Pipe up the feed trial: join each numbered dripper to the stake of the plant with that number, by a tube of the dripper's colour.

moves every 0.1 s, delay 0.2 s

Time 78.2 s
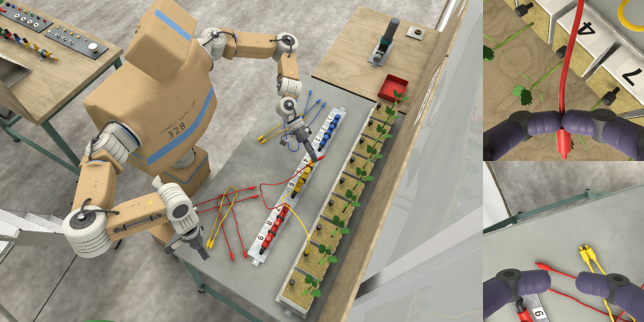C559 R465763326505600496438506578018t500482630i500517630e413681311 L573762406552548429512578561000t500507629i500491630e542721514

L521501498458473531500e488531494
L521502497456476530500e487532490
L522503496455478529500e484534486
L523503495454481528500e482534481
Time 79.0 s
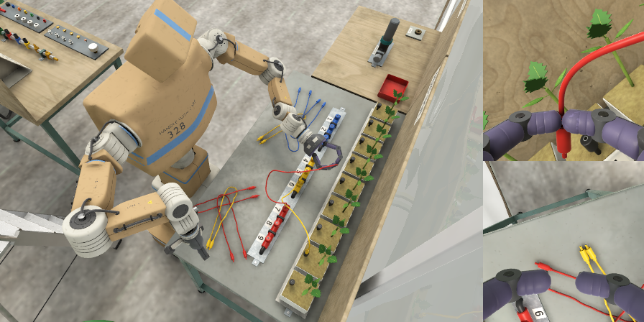C559 R465763326505600496438506578018t500482630i500517630e413681311 L592764403572516432434546441000t500507629i500491630e531747507

L513508490482498505500
L506503494492499501500
hold
hold
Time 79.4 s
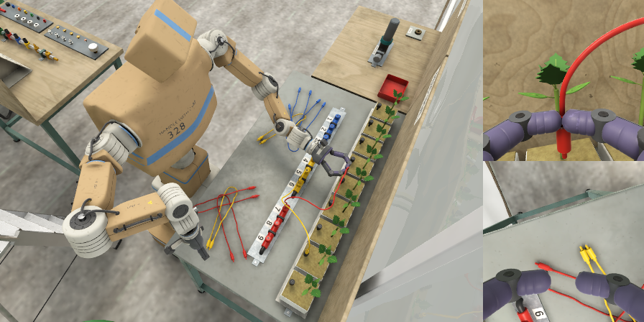C559 R466763326505600496438506578018t500482630i500517630e413681311 L601768399576500435435502424000t500507629i500491630e525755495

hold
hold
hold
hold
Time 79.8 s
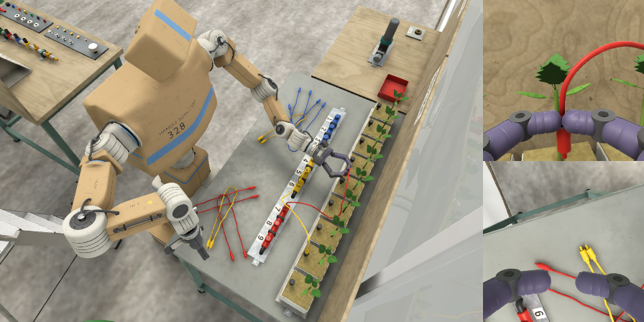C559 R465763326505600496438506578018t500482630i500517630e413681311 L602768399576499435435500424000t500507629i500491630e524756493

L498504501
L497509502
L497511502
L498509502
